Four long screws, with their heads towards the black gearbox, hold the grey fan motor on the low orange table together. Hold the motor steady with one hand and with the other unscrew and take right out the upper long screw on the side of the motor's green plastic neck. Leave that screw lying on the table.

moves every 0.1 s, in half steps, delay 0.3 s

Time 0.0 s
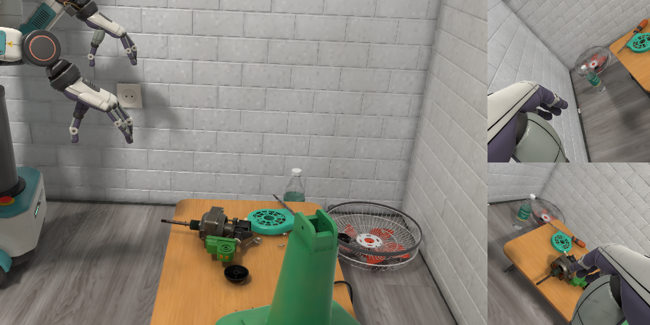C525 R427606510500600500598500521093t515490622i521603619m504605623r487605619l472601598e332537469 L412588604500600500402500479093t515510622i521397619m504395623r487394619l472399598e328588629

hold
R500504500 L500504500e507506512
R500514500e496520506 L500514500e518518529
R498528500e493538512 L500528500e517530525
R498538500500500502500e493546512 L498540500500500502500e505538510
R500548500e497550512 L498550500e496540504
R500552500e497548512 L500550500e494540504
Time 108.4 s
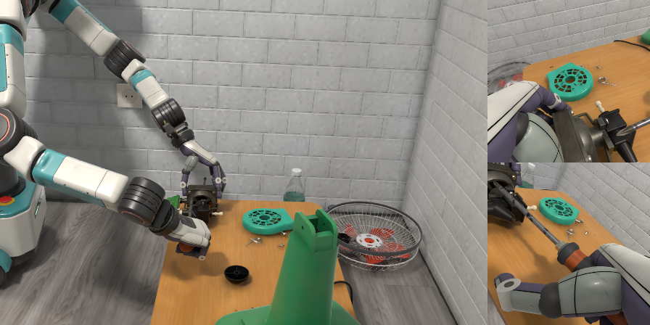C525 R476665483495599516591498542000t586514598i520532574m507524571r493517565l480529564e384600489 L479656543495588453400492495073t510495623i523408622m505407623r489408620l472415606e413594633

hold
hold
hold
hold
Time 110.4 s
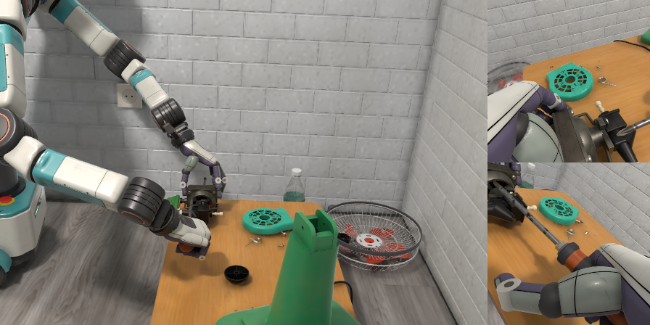C525 R476665483495599516591498542000t586514598i520532574m507524571r493517565l480529564e384600489 L479656543495588453400492495073t510495623i523408622m505407623r489408620l472415606e413594633

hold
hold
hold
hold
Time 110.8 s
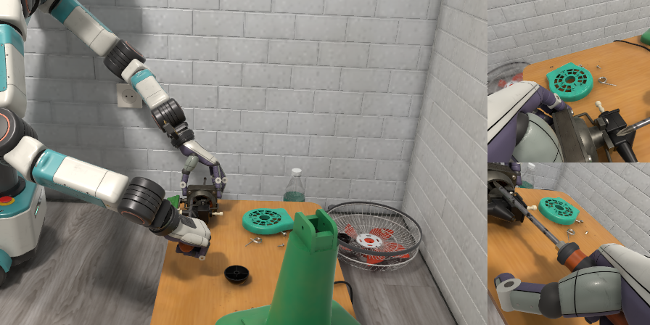C525 R476665483495599516591498542000t586514598i520532574m507524571r493517565l480529564e384600489 L479656543495588453400492495073t510495623i523408622m505407623r489408620l472415606e413594633

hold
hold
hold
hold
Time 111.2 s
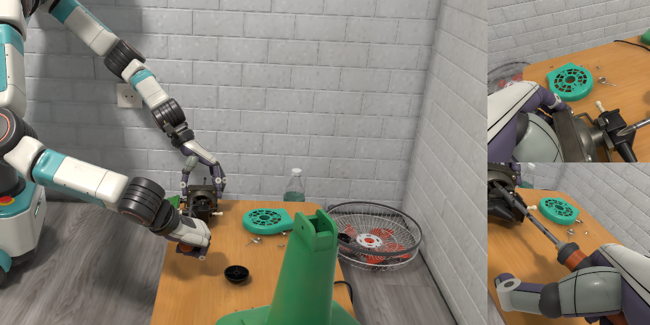C525 R476665483495599516591498542000t586514598i520532574m507524571r493517565l480529564e384600489 L479656543495588453400492495073t510495623i523408622m505407623r489408620l472415606e413594633

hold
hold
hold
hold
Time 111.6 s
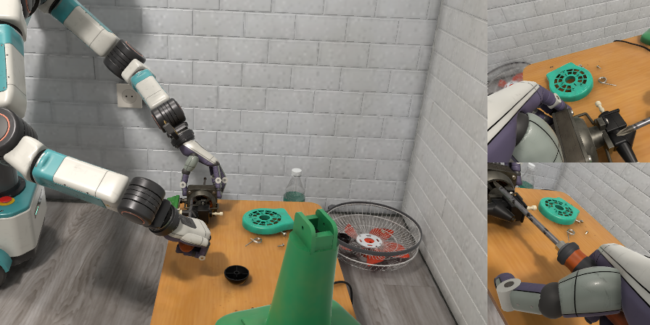C525 R476665483495599516591498542000t586514598i520532574m507524571r493517565l480529564e384600489 L479656543495588453400492495073t510495623i523408622m505407623r489408620l472415606e413594633

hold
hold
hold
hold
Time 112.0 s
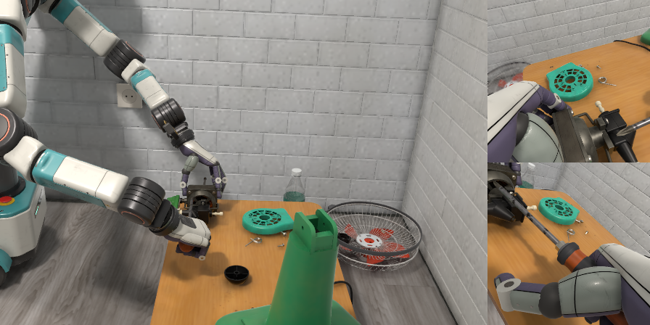C525 R476665483495599516591498542000t586514598i520532574m507524571r493517565l480529564e384600489 L479656543495588453400492495073t510495623i523408622m505407623r489408620l472415606e413594633

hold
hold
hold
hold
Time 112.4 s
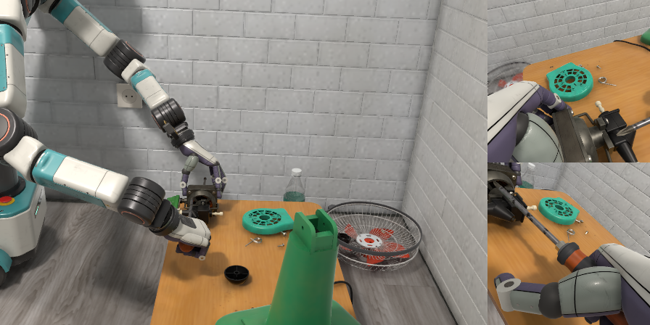C525 R476665483495599516591498542000t586514598i520532574m507524571r493517565l480529564e384600489 L479656543495588453400492495073t510495623i523408622m505407623r489408620l472415606e413594633

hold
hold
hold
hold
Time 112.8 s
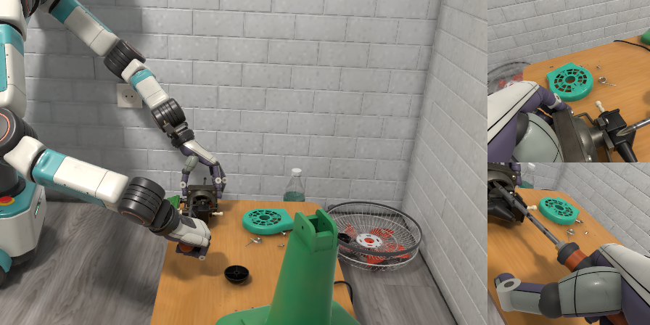C525 R476665483495599516591498542000t586514598i520532574m507524571r493517565l480529564e384600489 L479656543496588453400492495073t510495623i523408622m505407623r489408620l472415606e413594633

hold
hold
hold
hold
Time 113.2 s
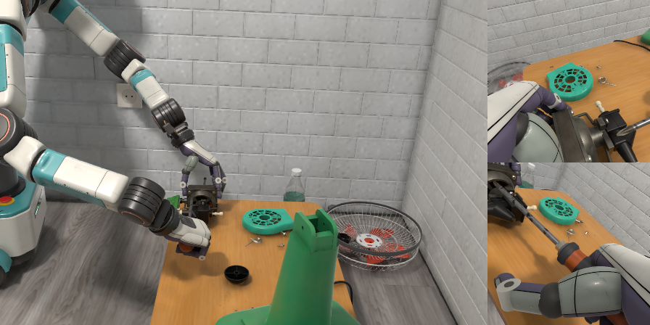C525 R476665483495599516591498542000t586514598i520532574m507524571r493517565l480529564e384600489 L479656543496588453400492495073t510495623i523408622m505407623r489408620l472415606e413594633

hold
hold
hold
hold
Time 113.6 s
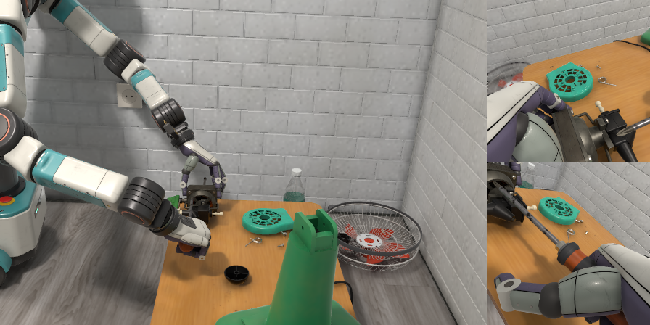C525 R476665483495599516591498542000t586514598i520532574m507524571r493517565l480529564e384600489 L479656543495588453400492495073t510495623i523408622m505407623r489408620l472415606e413594633

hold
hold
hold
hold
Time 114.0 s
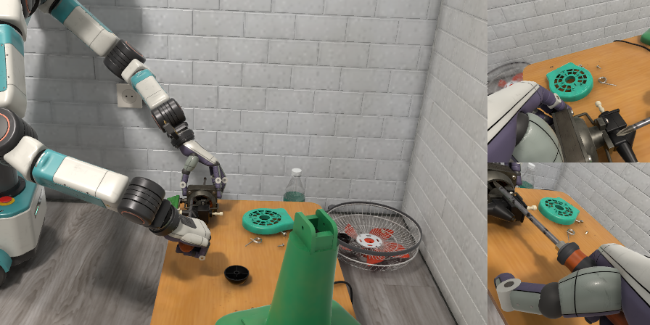C525 R476665483495599516591498542000t586514598i520532574m507524571r493517565l480529564e384600489 L479656543495588453400492495073t510495623i523408622m505407623r489408620l472415606e413594633

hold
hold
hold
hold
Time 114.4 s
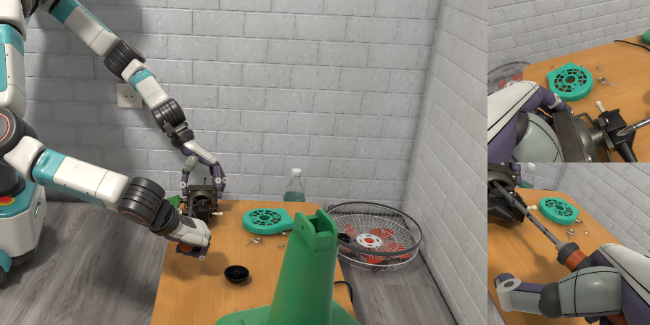C525 R476665483495599516591498542000t586514598i520532574m507524571r493517565l480529564e384600489 L479656543495588453400492495073t510495623i523408622m505407623r489408620l472415606e413594633

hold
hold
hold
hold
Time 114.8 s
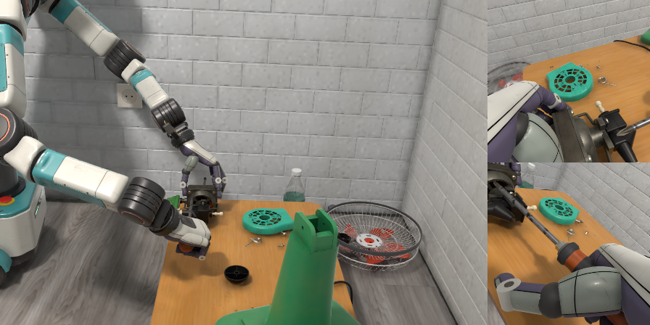C525 R476665483495599516591498542000t586514598i520532574m507524571r493517565l480529564e384600489 L479656543495588453400492495073t510495623i523408622m505407623r489408620l472415606e413594633

R496502502502500504500 Lt499453487r500507501
R492504504501502510500
R488506505503502516500
R483510509505502520500
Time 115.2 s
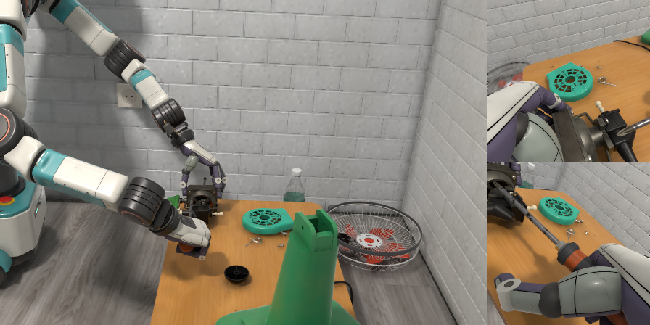C525 R476665483495599516591498542000t586514598i520532574m507524571r493517565l480529564e384600489 L479656543496588453400492495073t510495623i523408622m505407623r489408620l472415606e413594633

R479514513507502526500
R477514513506502528500
R479512511505502524500 Lt501453487r499506501
R481510513505502520500
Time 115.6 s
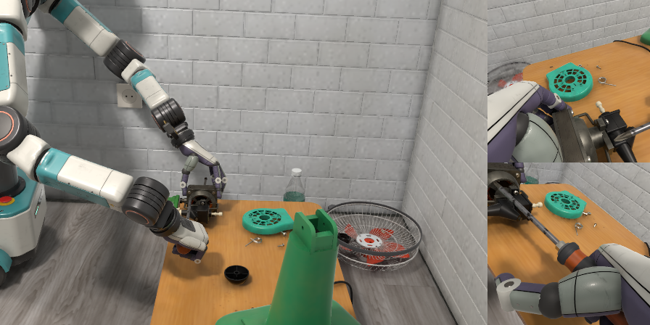C525 R472667485482596519591509541000t586514598i520532574m507524571r493517565l480529564e386599488 L479656543495588453400492495073t508495622i523408622m505407623r490408620l472415606e413594633

R487506515503502514500
R495504516502502508500
R497502516 Lt503453487r499506500
R499500514
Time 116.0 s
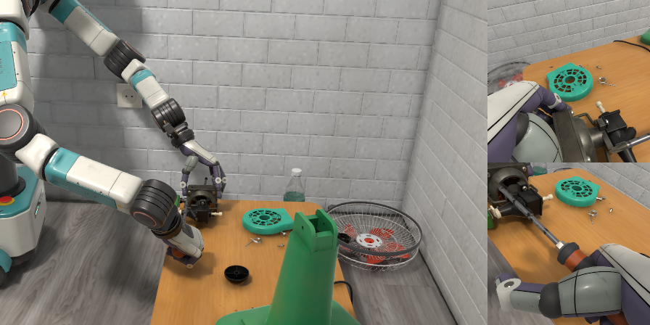C525 R467669488466591523589523540000t586514598i520532574m507524571r493517565l480529564e390598489 L479656543495588453400492495073t508495622i523408622m505407623r490407620l472415606e413594633

R499498510
R502498508
Lr499507501
hold
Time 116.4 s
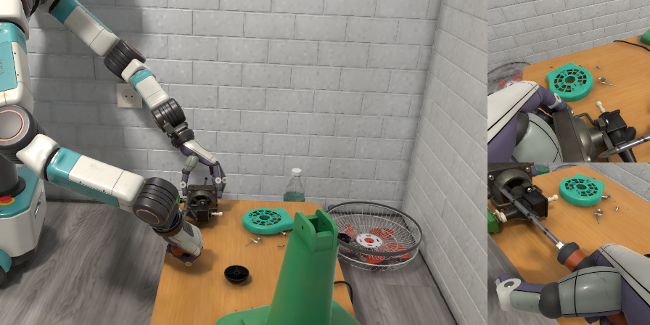C525 R467670491464590523588525540000t586514598i520532574m507524571r493517565l480529564e389599489 L479656543495588453400492495073t508495622i523407622m505407623r490407620l472415606e413594633

hold
hold
hold
hold
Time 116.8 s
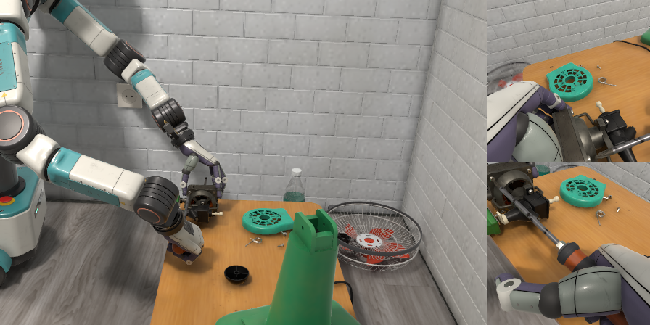C525 R467670492464590523588525540000t586514598i520532574m507524571r493517565l480529564e389599489 L479656543496588453400492495073t509495623i523407622m505407623r490407620l472415606e413594633

hold
Lt504453487r498506501
hold
hold
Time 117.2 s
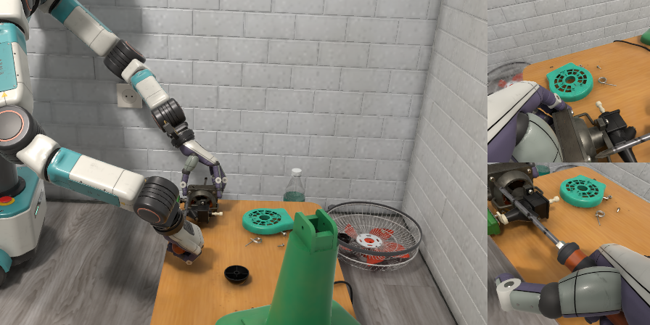C525 R467670492464590523588525540000t586514598i520532574m507524571r493517565l480529564e389599489 L479656543496588453400492495073t509495623i523407622m505407623r490407620l472415606e413594633

hold
hold
hold
Rt498507502i499500500l502500500
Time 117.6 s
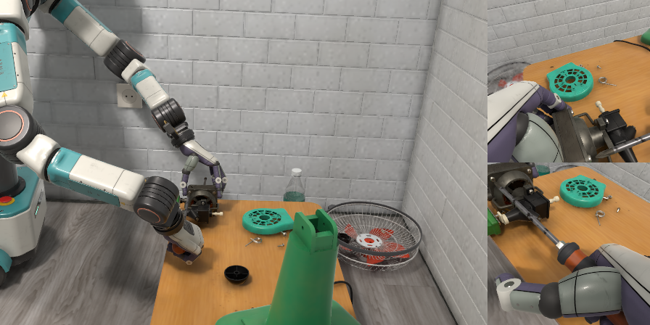C525 R467670492464590523588525540000t586514598i520532574m507524571r493517565l480529564e389599489 L479656543496588453400492495073t510495623i523407622m505407623r489407620l472415606e413594633

Rt493523504
Rt490529504i498500500l502500499
hold
Ri499499498l502500498
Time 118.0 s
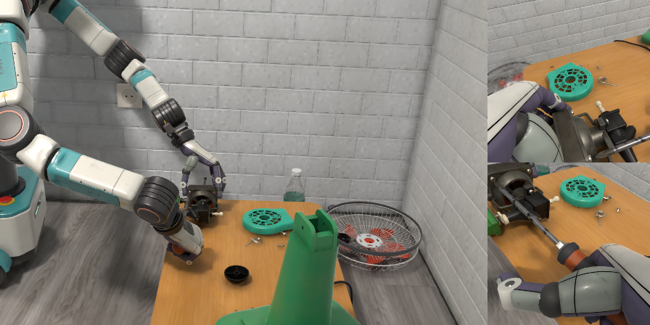C525 R467670492464590523588525540000t585517599i519532574m507524571r493517565l480528565e389599489 L479656543496588453400492495073t510495623i523407622m505407623r489407620l472415606e413594633

Ri500499499l502501497
Ri501500499
Ri502500499
Lt502453487r500505500
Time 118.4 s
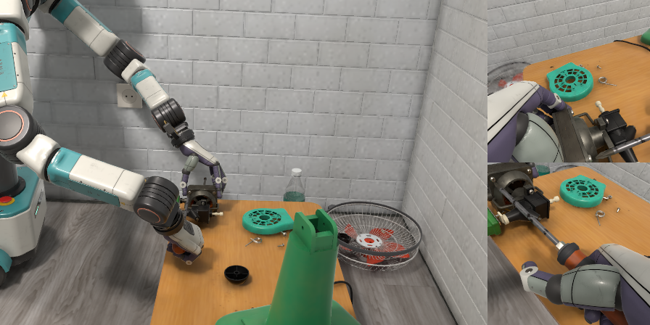C525 R467670492464590523588525540000t576543602i518531574m507524571r493517565l481528565e389599489 L479656543496588453400492495073t510495623i523407622m505407623r489407620l472415606e413594633

Ri500500499l501500500
hold
Ri498501499
Lr499506500
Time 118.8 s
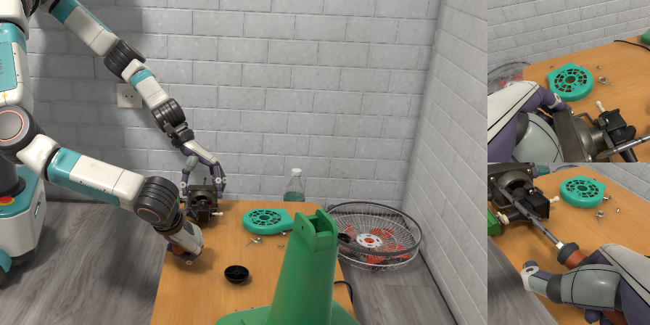C525 R467670492464590523588525540000t576544602i520531574m507524571r493517565l480529564e389599489 L479656543496588453400492495073t510495623i523407622m505407623r489407620l472415606e413594633

Rl502500499
R500500502i499500498l503500498
R500500504 Lr499507501
R500500504
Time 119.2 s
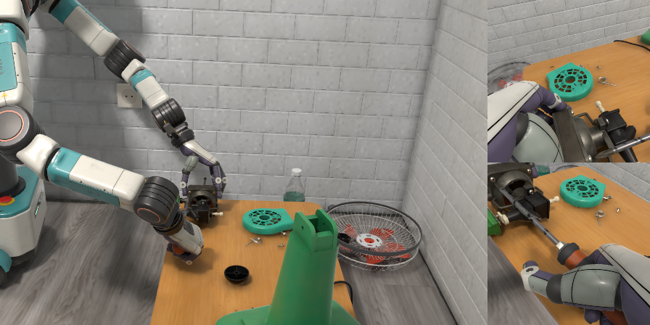C525 R467670492464590523588525540000t576544602i518532574m507524571r493517565l480528565e389599489 L479656543496588453400492495073t510495623i523407622m505407623r489408620l472415606e413594633

R500500504i502499500l501501500
Ri503499500
Ri503499499l500501499
hold
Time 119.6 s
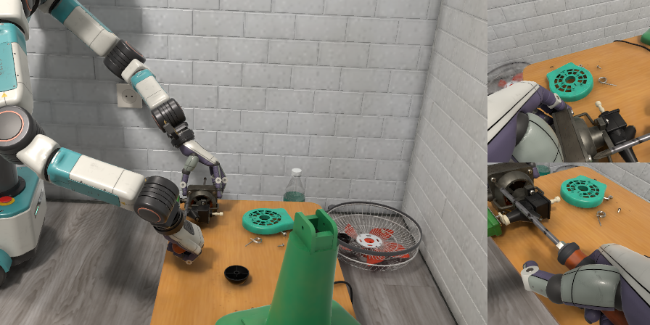C525 R467670493464590523588525540000t576544602i518532574m507524571r493517565l481528565e389599489 L479656543496588453400492495073t510495623i523407622m505407623r489408620l472415606e413594633

Ri500499498l501500498
Ri497500498l502500497
hold
hold
